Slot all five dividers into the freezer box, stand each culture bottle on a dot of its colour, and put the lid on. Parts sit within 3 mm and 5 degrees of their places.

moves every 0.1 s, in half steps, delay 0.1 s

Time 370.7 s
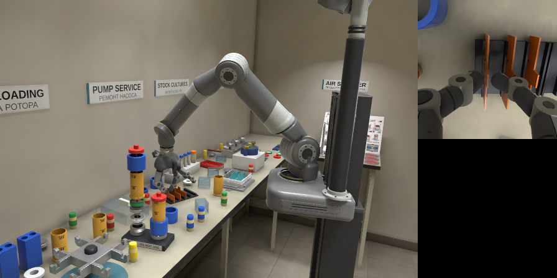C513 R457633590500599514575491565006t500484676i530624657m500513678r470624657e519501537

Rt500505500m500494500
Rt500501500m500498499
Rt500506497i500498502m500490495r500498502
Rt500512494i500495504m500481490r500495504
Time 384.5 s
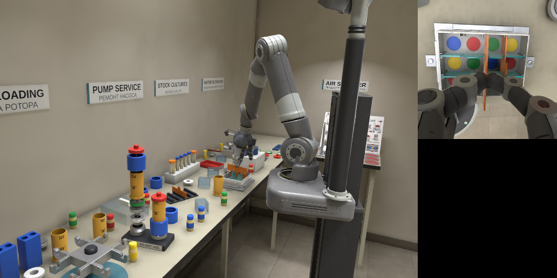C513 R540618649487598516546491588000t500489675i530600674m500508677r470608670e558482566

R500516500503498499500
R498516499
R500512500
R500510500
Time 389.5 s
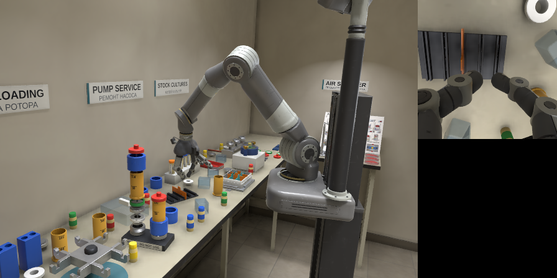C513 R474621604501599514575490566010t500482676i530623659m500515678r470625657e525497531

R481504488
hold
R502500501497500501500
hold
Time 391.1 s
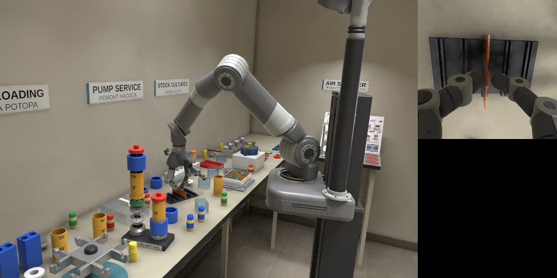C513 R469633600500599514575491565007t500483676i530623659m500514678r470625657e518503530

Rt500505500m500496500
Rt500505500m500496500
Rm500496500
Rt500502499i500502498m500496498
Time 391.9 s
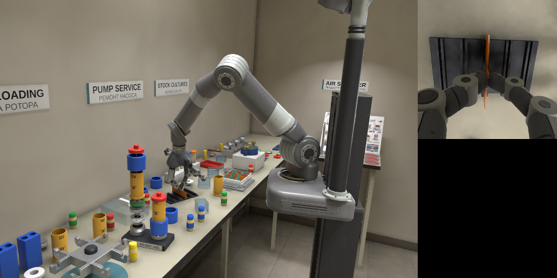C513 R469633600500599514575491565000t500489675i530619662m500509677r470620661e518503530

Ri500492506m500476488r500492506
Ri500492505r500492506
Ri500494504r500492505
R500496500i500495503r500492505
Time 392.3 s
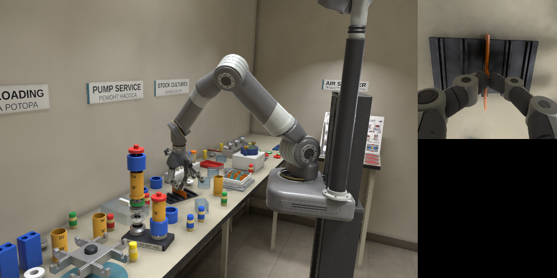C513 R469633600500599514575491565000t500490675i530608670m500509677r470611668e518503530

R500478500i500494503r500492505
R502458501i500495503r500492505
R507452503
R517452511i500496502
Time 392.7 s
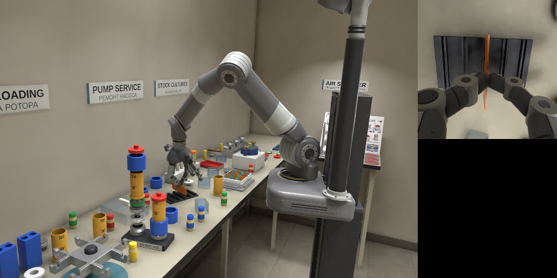C513 R469626600500599514575491565000t500490675i530603673m500509677r470601674e521501530

R542446524500496500500
R566440539500492500500
R584438548501488503500i500498501
R592442554503484503500
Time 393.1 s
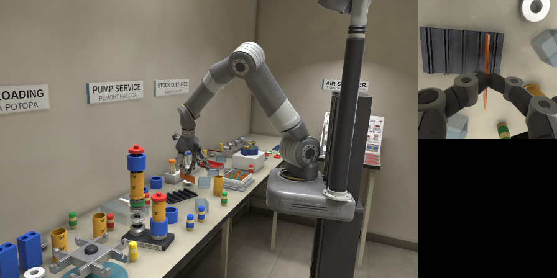C513 R480614607498599515572491569000t500490675i530599675m500509677r470599675e531493532

R598450556504480502500
R600460557504480502500
R601486560504480502500
R605510561502480501500
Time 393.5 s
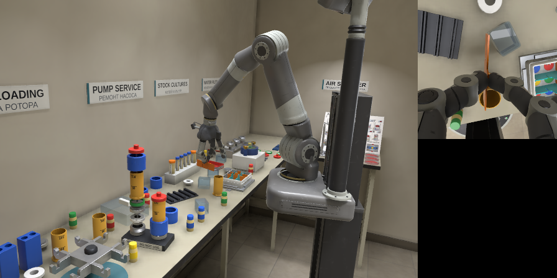C513 R502604620493598516561492578000t500490675i530598676m500509677r470599675e551481541

R603524560502482501500
R597530558503482503500e503500529
R592536554503484503500e474508526
R584538548504488502500e463514532
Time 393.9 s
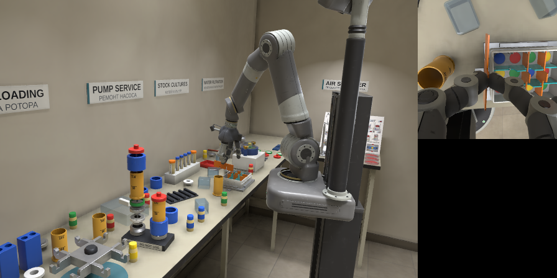C513 R524610633488598516549492587000t500490675i530598676m500509677r470599675e559479550

R563536537503492499500e468514534
R538532523e481512531
R518520510e490508518
Re496502505
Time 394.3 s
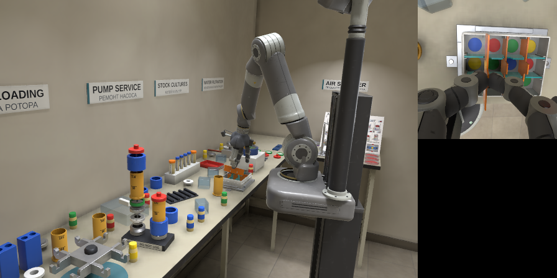C513 R536617640487598516545491589000t500490675i530598676m500509677r470599675e552481557

hold
hold
R498508499
R498516499
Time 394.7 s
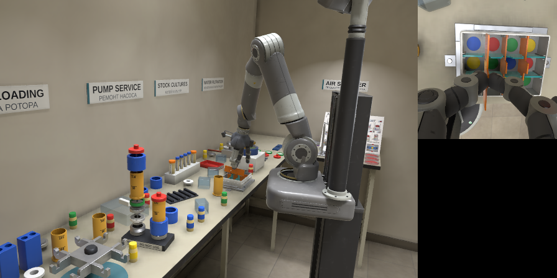C513 R536618640487598517545491589000t500490675i530598676m500509677r470599675e552482558

R498516499503500499500
R500514500
R501510498
R500506500
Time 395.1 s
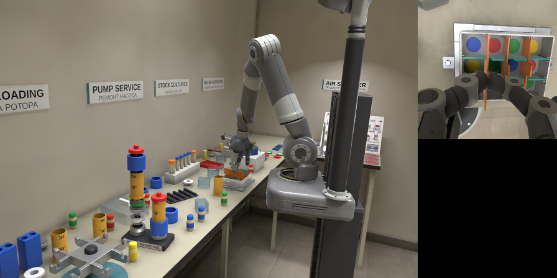C513 R536621640488598518545490589000t500490675i530598676m500509677r470599675e550483559

R503504499
R503502497498500499500
R501502498497502497500
R497504501497502492500
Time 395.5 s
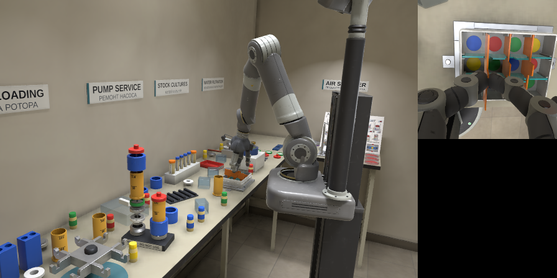C513 R536622640488598517545490589000t500490675i530598676m500509677r470599675e549483560

R495508502496500490500
R494510504495500491500
R497512503496500494500
R497512501
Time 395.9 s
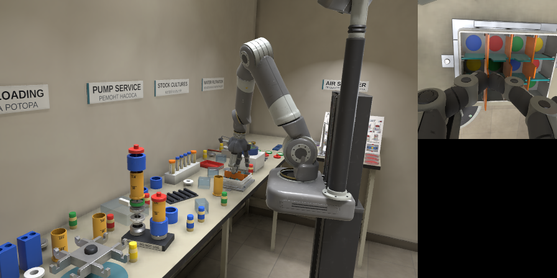C513 R535624640495599514545490589000t500490675i530598676m500509677r470599675e543486560

R499514502
R500516500
R500518500
R500518500
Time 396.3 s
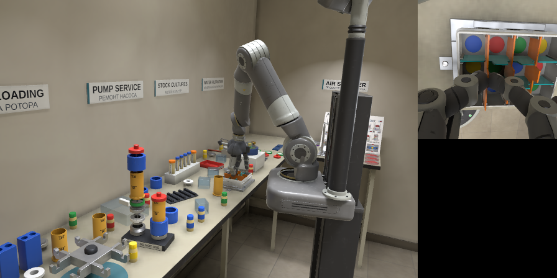C513 R535628641495599513545490589000t500490675i530598676m500509677r470599675e540488562

R500514500
R500512500
hold
hold
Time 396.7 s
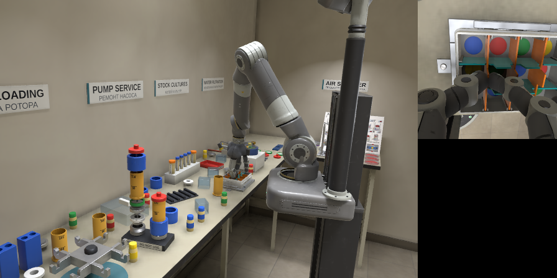C513 R535631641495599513545490589000t500490675i530597676m500509677r470599675e538489564

hold
Rt500512495i500499500m500482492
Rt500504498m500494497
Rt500499500i500501500m500501500
Rt500498500i500501500m500502500
Rt500497500m500503500
Rt500496500m500503500
hold
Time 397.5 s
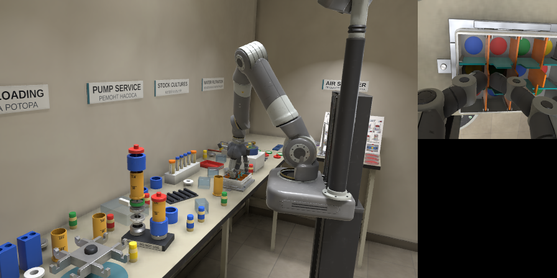C513 R535631640495599513545490589002t500487675i530598676m500512678r470599675e538489564

Rt500497500i500509495r500508495
R500496500t500498500i500515491m500501500r500514491
R500478500t500498500i500516490m500501500r500519487
R498456495t500495500i500514490m500505500r500515489
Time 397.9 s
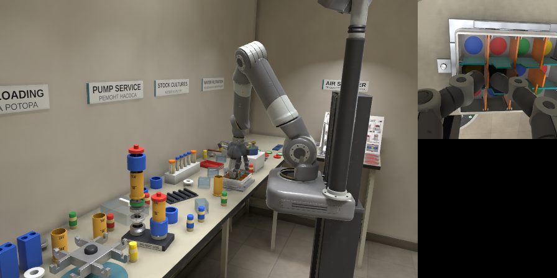C513 R535630641495599513545490589007t500484675i530608670m500514678r470608670e538489564

R486438477500498500500t500487500i500512491m500513500r500513490
R471430455500494500500t500486500i500510492m500513500e573458444
R454442433498492499500i500507494r500505496e601454456
R442456417496488498500e602464469
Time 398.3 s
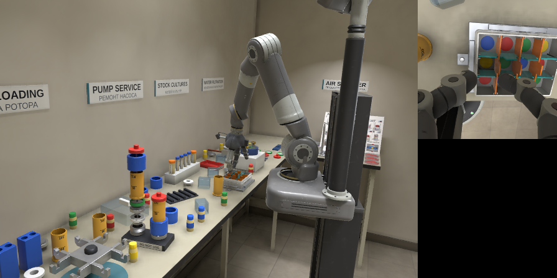C513 R531616633494599514543490590029t500473676i530623659m500525678r470623658e549482554

R433470407497484497500i500503497e578476474
R432480402497482497500r500501499
R431488402495480496500
R432492402495480496500
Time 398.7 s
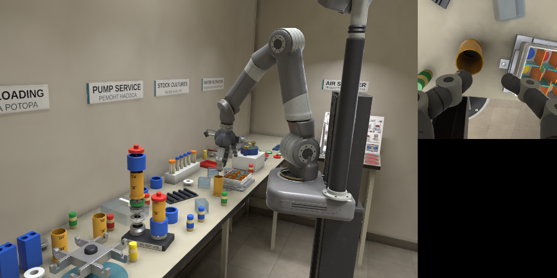C513 R517610613495599511531491595035t500469676i530622660m500528678r470624657e567476548

R438498398496480498500
R447506393496480498500
R454510392494480498500
R458512389494480498500
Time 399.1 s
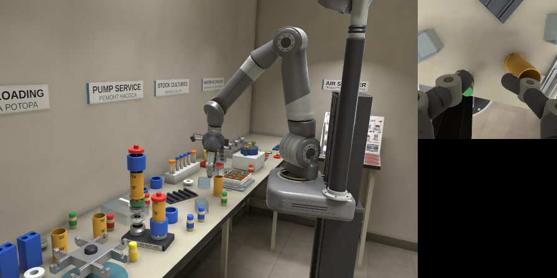C513 R504610589496600509516492598036t500469675i530622660m500528678r470625657e570476545

R462512389496480498500
R466514388496482498500
R469514387497482497500
R469514387497480497500
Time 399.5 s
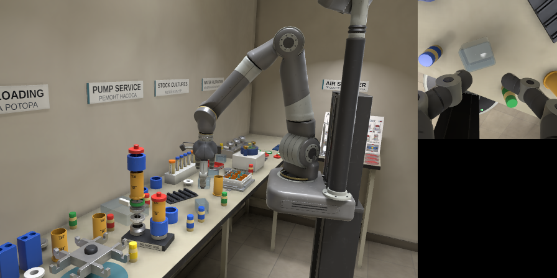C513 R496613564498600507501493600036t500469675i530622660m500528678r470625657e567476541

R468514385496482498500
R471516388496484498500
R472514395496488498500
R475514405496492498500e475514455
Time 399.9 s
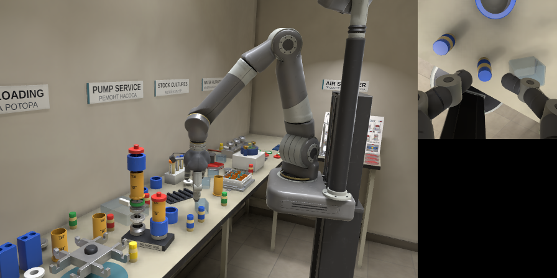C513 R490617539499600505488494599036t500469675i530622660m500528678r470625657e562478532

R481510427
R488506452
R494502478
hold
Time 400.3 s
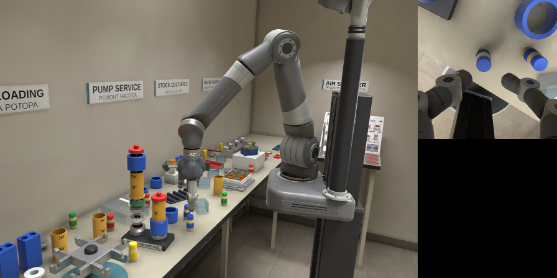C513 R486619524500600505485495599036t500469676i530622660m500528678r470625657e557481524

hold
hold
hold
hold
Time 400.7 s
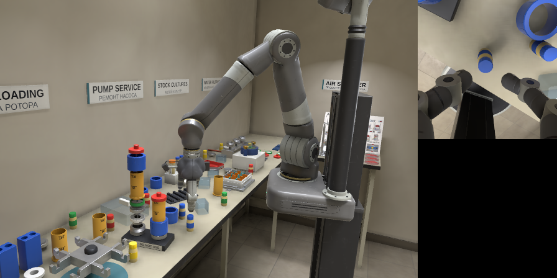C513 R486619524499600504485496599036t500469675i530622660m500528678r470625657e557481524

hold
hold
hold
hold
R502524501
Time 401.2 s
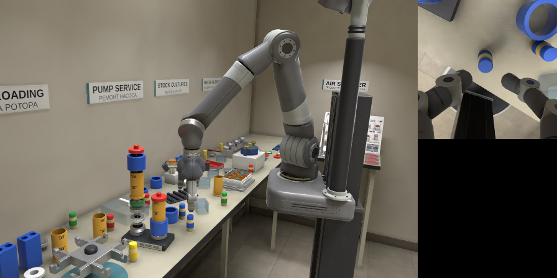C513 R486619524499600504485496599036t500469675i530622660m500528678r470625657e557481524

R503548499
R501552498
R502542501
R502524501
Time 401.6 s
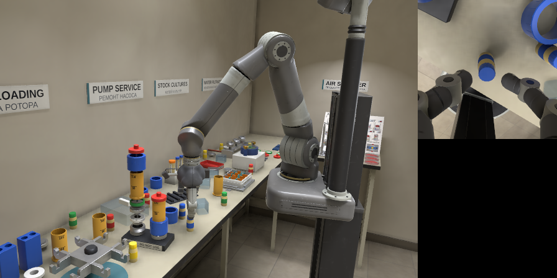C513 R486627524500600504485496599036t500469675i530622659m500528678r470625657e552484521

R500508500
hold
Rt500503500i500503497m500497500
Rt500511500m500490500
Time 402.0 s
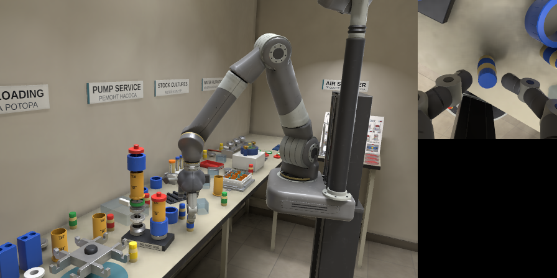C513 R487630524500600504485496599036t500469675i530622659m500528678r470625657e550485520

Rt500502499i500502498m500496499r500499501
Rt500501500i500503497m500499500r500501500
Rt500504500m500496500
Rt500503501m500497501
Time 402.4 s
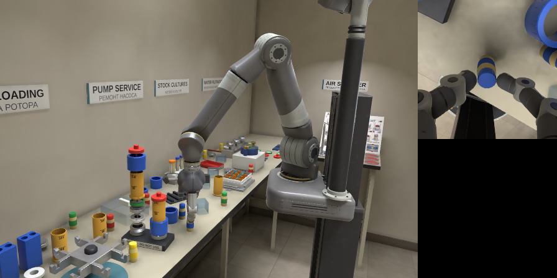C513 R487630524499600504485496599026t500474675i530621660m500523677r470625657e550485520

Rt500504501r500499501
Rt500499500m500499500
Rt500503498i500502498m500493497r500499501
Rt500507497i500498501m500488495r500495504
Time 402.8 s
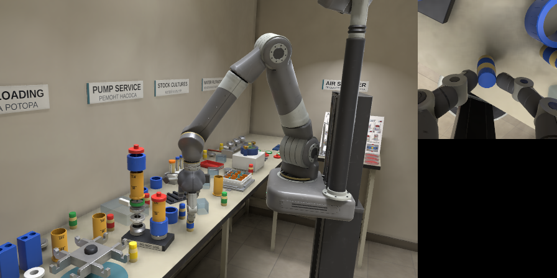C513 R487630524499600504485496599022t500476676i530621660m500521678r470624657e550485520

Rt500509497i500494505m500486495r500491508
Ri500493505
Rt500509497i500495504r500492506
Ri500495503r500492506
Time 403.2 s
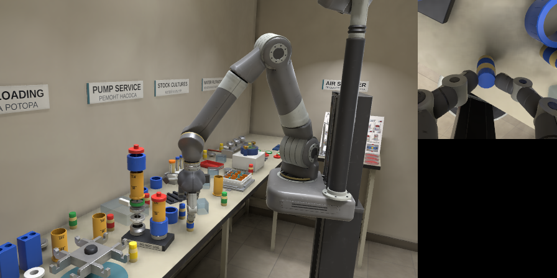C513 R487630524499600504485496599019t500477675i530614666m500519677r470617663e550485520

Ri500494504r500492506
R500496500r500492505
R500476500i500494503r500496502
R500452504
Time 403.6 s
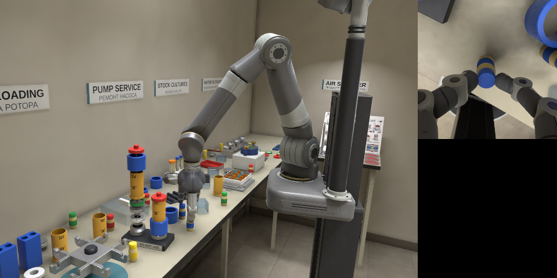C513 R486630524499600504485496599019t500477675i530608670m500519677r470608670e550485520

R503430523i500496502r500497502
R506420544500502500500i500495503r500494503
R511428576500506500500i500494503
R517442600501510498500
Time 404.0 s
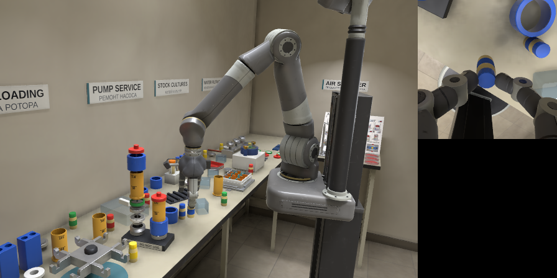C513 R487616529499600504486496599019t500477675i530602673m500519677r470604672e560479528

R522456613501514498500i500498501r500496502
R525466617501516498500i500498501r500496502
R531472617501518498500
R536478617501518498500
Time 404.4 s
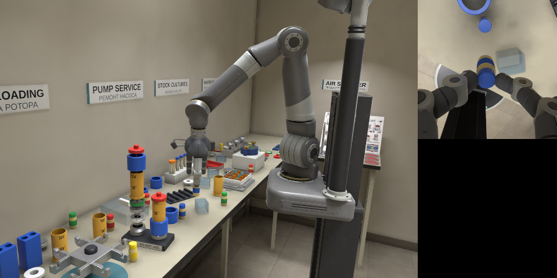C513 R491605553499600503496496600019t500477675i530597676m500519677r470598675e570476540

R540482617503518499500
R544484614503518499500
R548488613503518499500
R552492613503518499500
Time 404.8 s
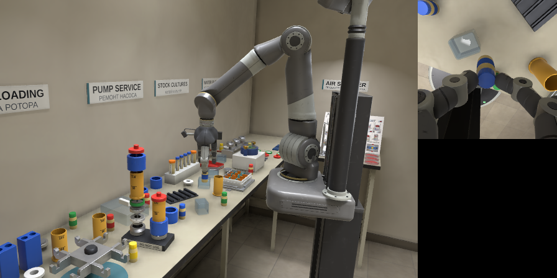C513 R500600578500600503510497599019t500477675i530596676m500519677r470596676e575475547

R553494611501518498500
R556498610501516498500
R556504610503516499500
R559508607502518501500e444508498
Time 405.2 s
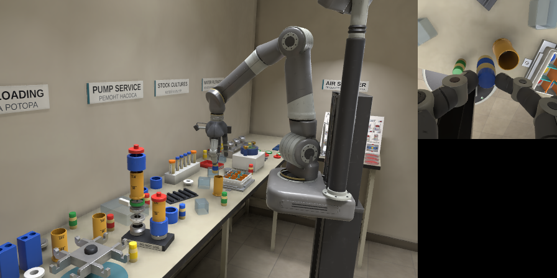C513 R511599603501600503523497597019t500477675i530596676m500519677r470596676e574475549

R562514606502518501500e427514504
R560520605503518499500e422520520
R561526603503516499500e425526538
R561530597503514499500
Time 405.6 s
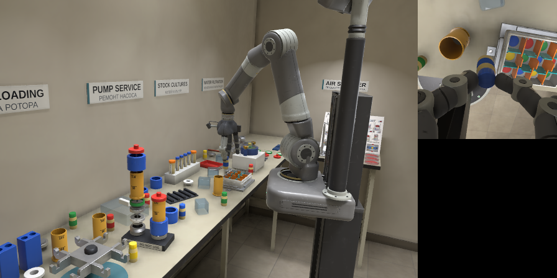C513 R525602627501600503536497593019t500477675i530596676m500519677r470596676e559478551

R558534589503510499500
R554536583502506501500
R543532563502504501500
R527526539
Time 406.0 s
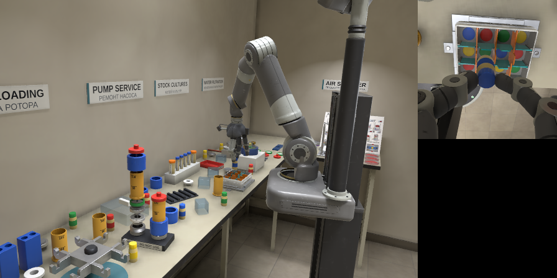C513 R538609648502600503543497590019t500477675i530596676m500519677r470596676e546486564

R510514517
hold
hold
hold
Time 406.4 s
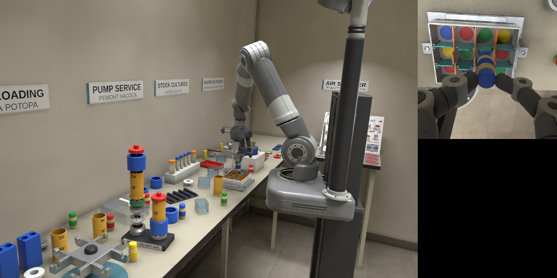C513 R541613653502600503544496590019t500477675i530596676m500519677r470596676e543488570

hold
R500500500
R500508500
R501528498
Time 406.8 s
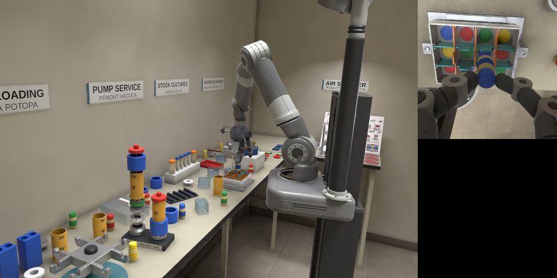C513 R541613653502600504544496590019t500477675i530596676m500519677r470596676e543488569

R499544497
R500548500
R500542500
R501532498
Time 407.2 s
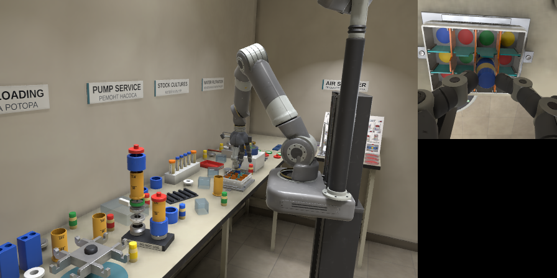C513 R541621653502600504544496590019t500477675i530596676m500519677r470596676e540491573

R501520498t500505499m500493498r500499500
Rt500501500m500499500r500499500
Rt500499500m500501500r500501500
Rt500497500m500503500r500501500
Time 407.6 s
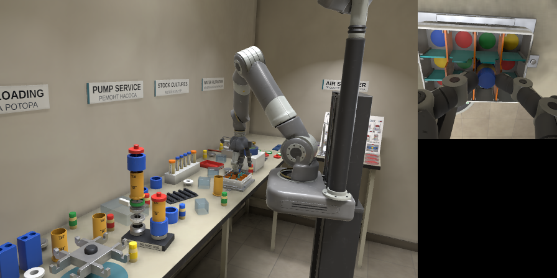C513 R541626653502600504544496590020t500476675i530596676m500519678r470595676e538493575

Rt500497500
hold
Ri500507497m500503500r500506497
Ri500516491r500516491
Rt500499500i500521487m500503500r500517490
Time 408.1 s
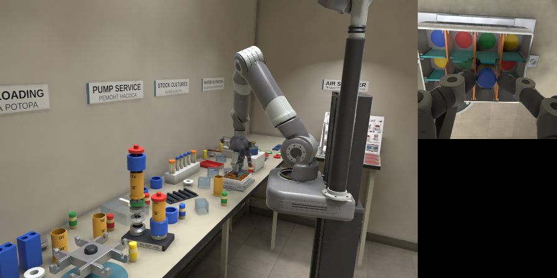C513 R541626653502600504544496590027t500473676i530600675m500523678r470599675e538493575

Ri500517488r500515490
Ri500511492r500511491
Ri500508493r500511491
Ri500506495
